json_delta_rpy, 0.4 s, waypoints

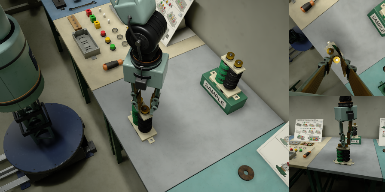R 426 -549 183, 0 0 -100, 71 -71 0, 37. Camera 159 -1014 970, 29 52 -81, 87 -49 0

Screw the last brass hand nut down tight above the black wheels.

{"arm": {"position": {"x": -0.4, "y": -0.1, "z": 0.1}, "rotation": {"roll": 0.0, "pitch": -0.1, "yaw": 4.1}}}
